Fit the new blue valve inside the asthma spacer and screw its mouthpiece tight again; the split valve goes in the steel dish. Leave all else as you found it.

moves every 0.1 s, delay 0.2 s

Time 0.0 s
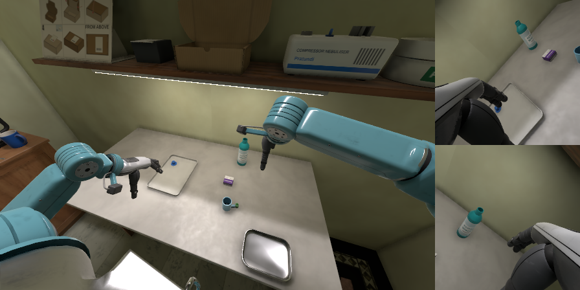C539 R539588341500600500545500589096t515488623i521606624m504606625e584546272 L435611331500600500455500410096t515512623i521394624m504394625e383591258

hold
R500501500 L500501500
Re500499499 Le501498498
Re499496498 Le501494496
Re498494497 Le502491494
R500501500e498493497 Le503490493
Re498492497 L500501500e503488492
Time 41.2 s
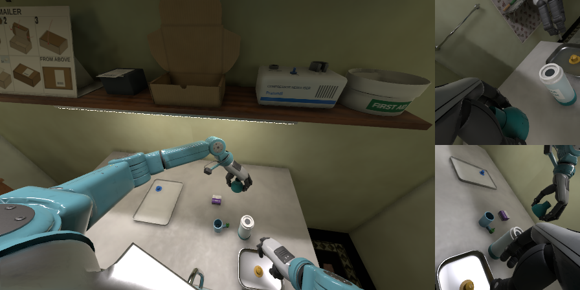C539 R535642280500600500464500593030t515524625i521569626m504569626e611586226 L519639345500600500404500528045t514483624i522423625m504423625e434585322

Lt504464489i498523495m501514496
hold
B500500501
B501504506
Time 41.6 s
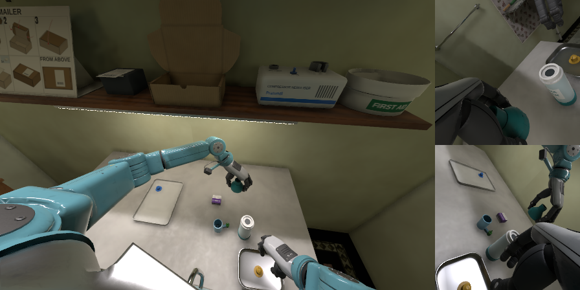C539 R535639280500600500464500593030t515524625i521569626m504569626e611585227 L519639345500600500404500528045t516483624i521423625m504423625e434585322

B502511517
B503519530
Lt501464489 B504526542
B504533552
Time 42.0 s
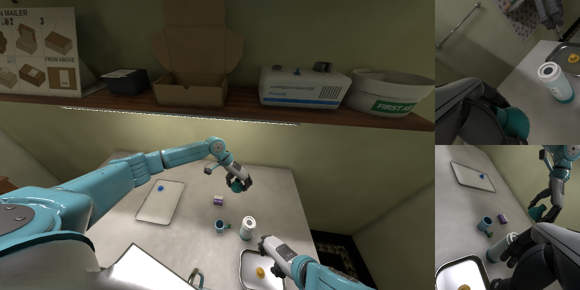C539 R535639280500600500464500593030t515524625i521569626m504569626e610585228 L518639345500600500404500528045t517483624i520423625m504423625e433585323

L499500500 B505538560
B505542567
B505545572
B506547575
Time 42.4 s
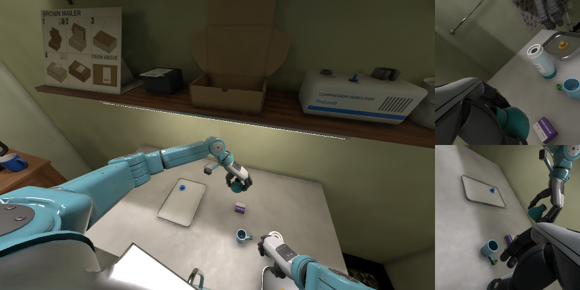C539 R535639280500600500464500593030t515524625i521569626m504569626e611585227 L518639345500600500404500528045t516483624i520423625m504423625e433585322

B506548575
B505547574
B505544571
B505540565
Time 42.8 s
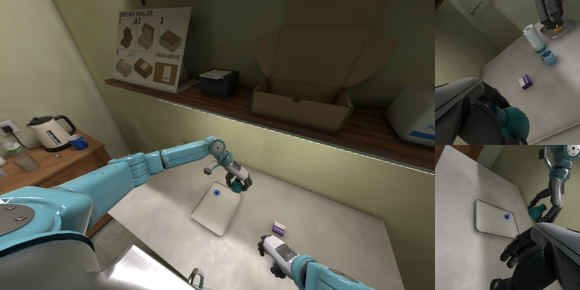C539 R535639280500600500464500593030t515524625i521569626m504569626e611585227 L518639345500600500404500528045t516483624i520423625m504423625e434585322

Lt501464489 B505536557
B504530548
B503523538
B502516526
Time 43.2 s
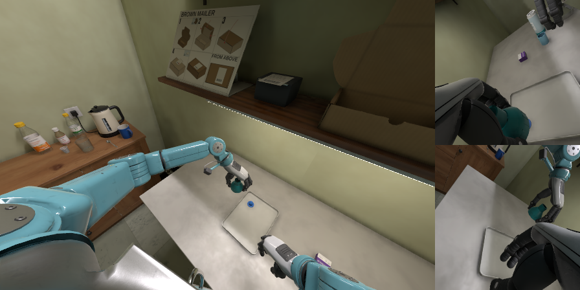C539 R535639280500600500464500593030t515524625i521569626m504569626e611585227 L519639345500600500404500528045t516483624i520423625m504423625e434585322

B502509514
hold
hold
hold
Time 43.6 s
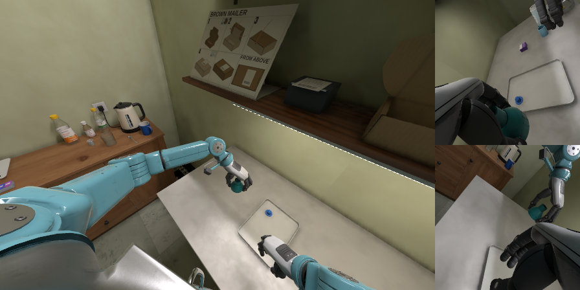C539 R535639280500600500464500593030t515524625i521569626m504569626e612585227 L519639345500600500404500528045t515483624i520423625m504423625e434585322

hold
hold
hold
hold
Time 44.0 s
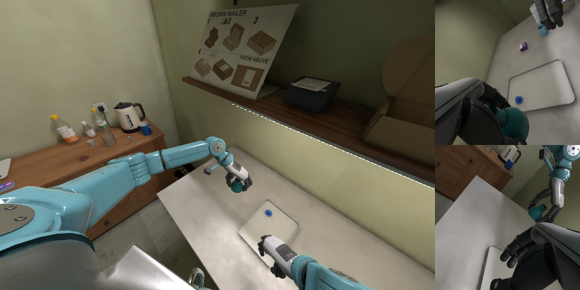C539 R535639280500600500464500593030t515524625i521569626m504569626e611585227 L518639345500600500404500528045t515483624i520423625m504423625e434585322

hold
R505503513500503500500
R511507527500506500500
R516510539500509500500
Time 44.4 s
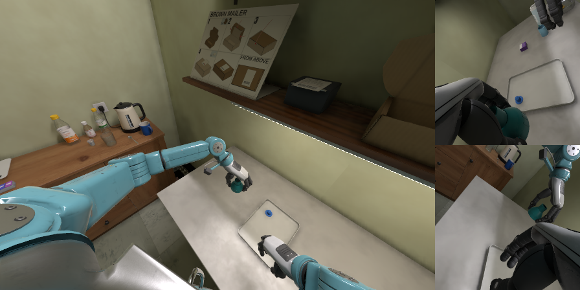C539 R535639280500600500464500593030t515524625i521569626m504569626e611585227 L518639345500600500404500528045t515483624i520423625m504423625e434585322

R518511545500510500500 Lt501465489i500522495
R520512548500511500500e491499519
R520512550501512500500e490499521
R520513550501512500500
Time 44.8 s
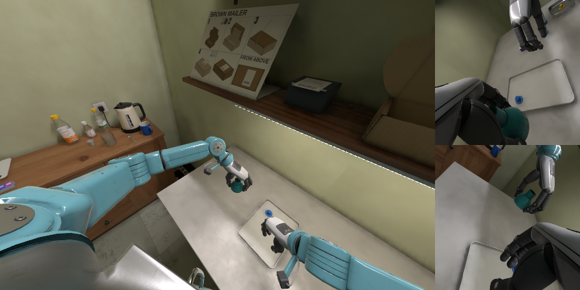C539 R542643298500600500477500597030t515524625i521569626m504569626e609585232 L518639345500600500404500528045t514483624i521423625m504423625e434585322

R520515549500511500500
R520519548500511500500
R518524545501510500500
R516530539501509500500
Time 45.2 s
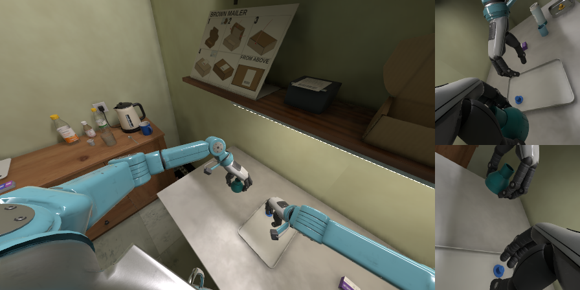C539 R550648316500600499492501600030t515524625i521569626m504569626e603586241 L518639345500600500404500528045t513483624i521424625m504423625e434585322

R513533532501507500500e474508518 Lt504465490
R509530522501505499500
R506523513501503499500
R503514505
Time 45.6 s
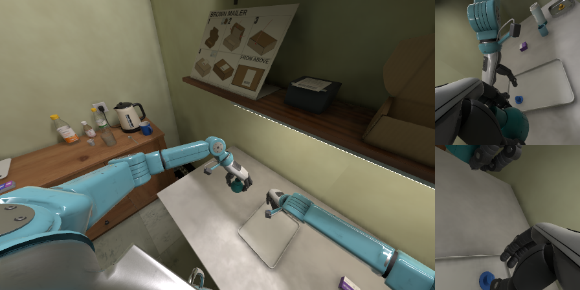C539 R557660333499600499505501600030t515524625i521569626m504569626e593589250 L518639345500600500404500528045t513483624i521424625m504423625e434585322

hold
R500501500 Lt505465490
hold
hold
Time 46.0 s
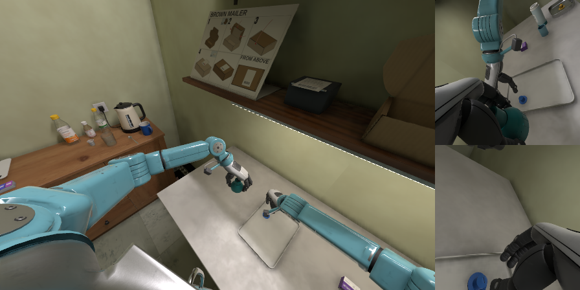C539 R559667336500600500508500600030t515524625i521569626m504569626e588591252 L519639345500600500404500528045t513483624i521424625m504423625e434585322

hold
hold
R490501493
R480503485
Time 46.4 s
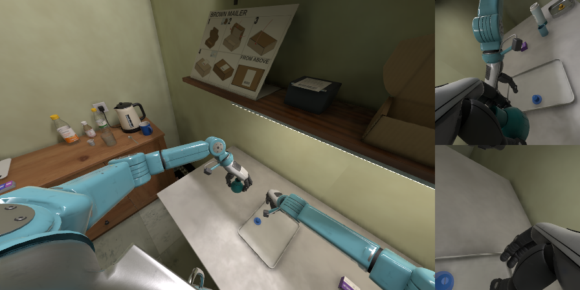C539 R559667336500600500508500600030t515524625i521569626m504569626e588591252 L519639345500600500404500528045t515484624i521423625m504423625e434585322

R472504479
R471506478
R477509483
R485512489
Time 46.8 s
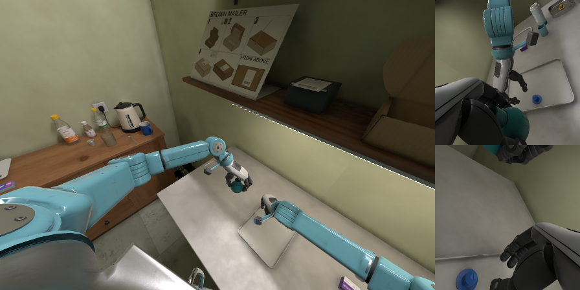C539 R550668330500600500508500600030t515524625i521569626m504569626e588594249 L519639345500600500404500528045t515484624i521423625m504423625e434585322

R493516495e493505500
R497517498
R499510500
hold
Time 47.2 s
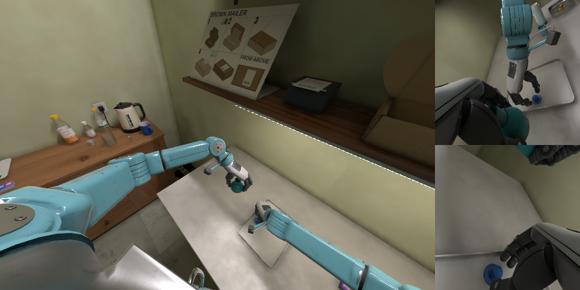C539 R545674326500600500508500600030t515524625i521569626m504569626e584598247 L519639345500600500404500528045t515484624i521423625m504423625e434585322

R501500500
Rt500504500i500496500m500496500
Rt500506500i500494500m500494500
Rt500506500i500494500m500494500
Rt500505500i500494500m500494500
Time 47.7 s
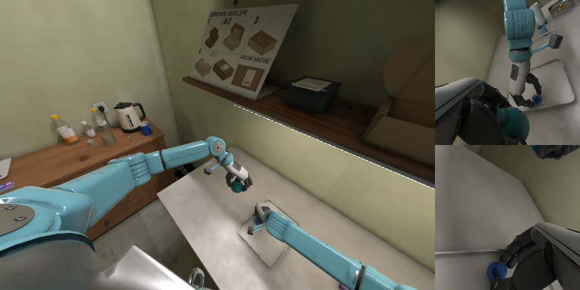C539 R544675326500600500508500600026t515526625i521567626m504567626e583598247 L518639345500600500404500528045t515484624i521423625m504423625e434585322

Rt500505500i500494500m500494500
Rt500505500i500493500m500494500
Rt500500499i500499499m500494499
Rt500500499m500494499
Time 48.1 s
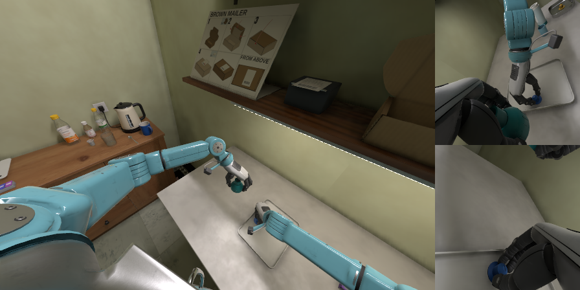C539 R544675326500600500508500600014t515531625i521561626m504559626e583598247 L518639345500600500404500528045t515484624i521423625m504423625e434585322

Rm500497500
Rt501509499i499493499m500500499
Rt501513497i499490498m500500499
Rt501513497m500499499
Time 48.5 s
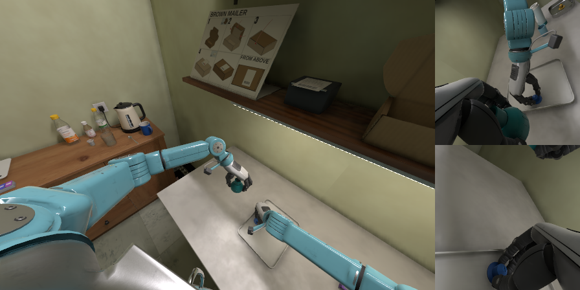C539 R544675326500600500508500600013t515530625i521561625m504555626e583598247 L518639345500600500404500528045t515484624i521423625m504423625e434585322

Rm500497499 Lt505465490m501513497
Ri500490497
hold
hold
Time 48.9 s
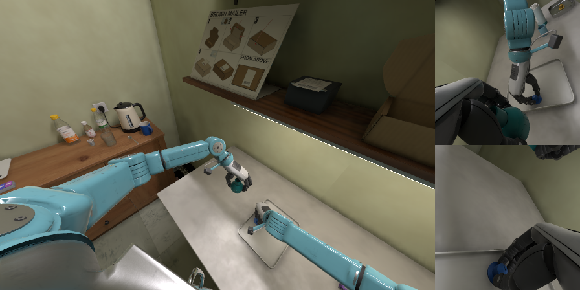C539 R544675326500600500508500600010t514532625i521560626m504555625e583598247 L519639345500600500404500528045t516484624i521423625m504423625e434585322

R500490500t502513497
R499478500t502513496
R498468499
R496463497t502513496i498489496 Lt502465490
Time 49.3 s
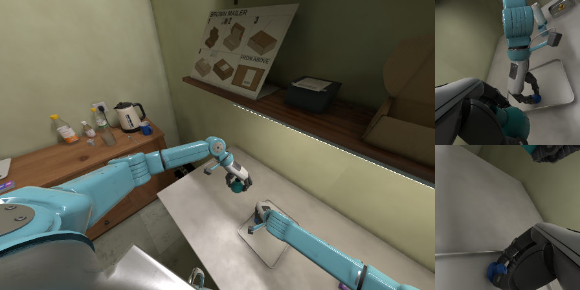C539 R544672326500600500508500600010t514532625i522560626m504555625e584598247 L519639345500600500404500528045t517484624i521423625m504424625e434585322

R494458495t502514496e515486503
R490456492500499500500t502515496i499488496e514485505
R485458488
R479462483499499500500
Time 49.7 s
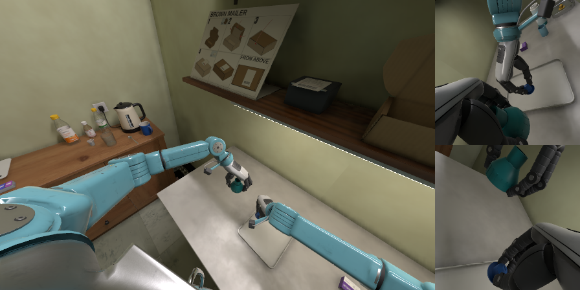C539 R542656324500600500508500600010t514533625i521560626m504555625e590594247 L518639345500600500404500528045t517484624i521423625m504424625e434585322

R475471480499498500500m501497498
R474479480
R478487483500499500500 Lt501466490
R483493487500499500500
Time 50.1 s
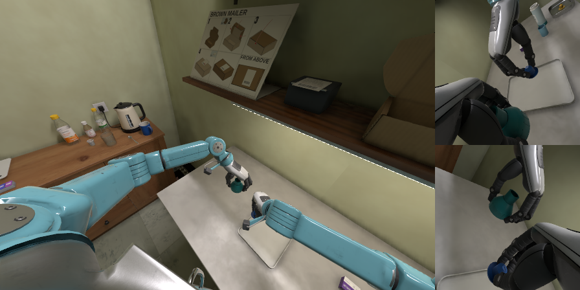C539 R533641317500600500505500600009t514533625i522560626m504555625e592591249 L519639345500600500404500528045t517484624i521423625m504424625e434585322

R491497492
R497499497
Rt503514496i498487496m500497499
hold
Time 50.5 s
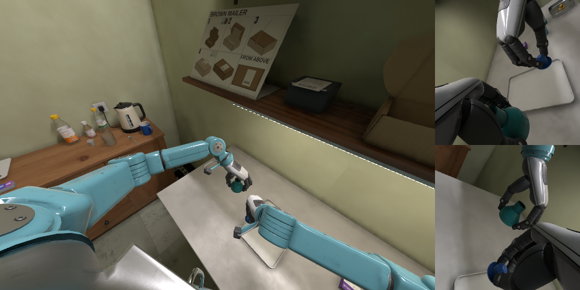C539 R528639312500600500504500600009t514533625i522560626m504555625e590592249 L519639345500600500404500528045t515484624i521424625m504423625e434585322

B500499499
B499496494
B497489483
B496481470
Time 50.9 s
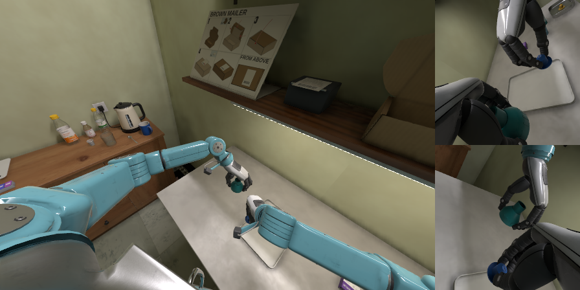C539 R528638312500600500504500600009t514533625i521560627m504555625e590592250 L519639345500600500404500528045t515484624i521424625m504423625e434585322

B494474458
B492468448
B490463440
B488458434
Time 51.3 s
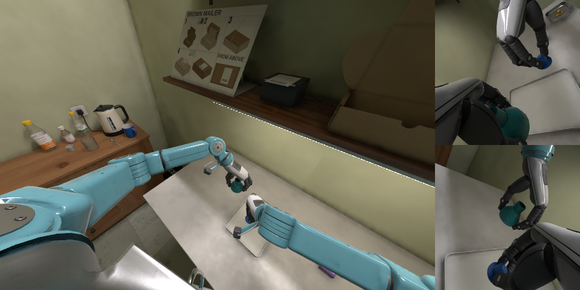C539 R528639312500600500504500600009t514533625i521560627m504555625e588592252 L519639345500600500404500528045t515484624i521424625m504423625e430585322

B487455428
B487454425
B487454424
R499500500 B487455426
